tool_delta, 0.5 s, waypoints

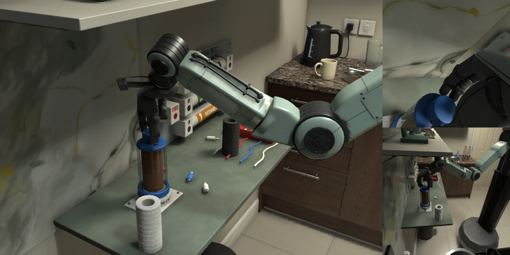R -104 436 907, -1 100 0, -30 0 95, 51, tips 19 21 149, 30 91 150, 8 91 150, -14 48 79. Camera 646, 0 42 91, 100 0 0

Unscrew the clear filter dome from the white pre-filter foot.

R501499500500499573499t500500500i500500500m500500500r500501499
